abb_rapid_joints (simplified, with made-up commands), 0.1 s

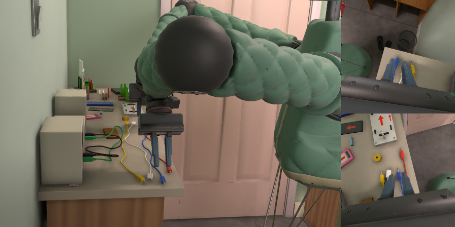R joints 110 35 -114 125 -94 99 -20, 624 -153 51, 14 -48 -87, -96 -28 0, 19. L joints 113 55 -118 138 -84 104 9, 488 298 51, -16 47 -87, 95 32 0, 19. Torso joints 467. Camera 356 1297 448, 11 -96 -26, -99 -13 5
T_ROB_R: MoveAbsJ [109.7,34.7,-114.4,124.7,-94.3,98.6,-19.8], v10, fine, tool0;
T_ROB_R: g_MoveTo 19.3;
T_ROB_L: MoveAbsJ [112.6,54.6,-118.3,137.9,-84.4,103.8,8.7], v10, fine, tool0;
T_ROB_L: g_MoveTo 19.3;
Set_torso [467.2];

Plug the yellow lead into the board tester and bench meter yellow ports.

T_ROB_R: MoveAbsJ [109.9,33.9,-113.7,122.1,-93.2,99.2,-20.5], v150, fine, tool0;
T_ROB_R: g_MoveTo 16.3;
T_ROB_L: MoveAbsJ [112.8,54.6,-117.5,134.4,-80.9,104.2,11.9], v150, fine, tool0;
T_ROB_L: g_MoveTo 16.3;
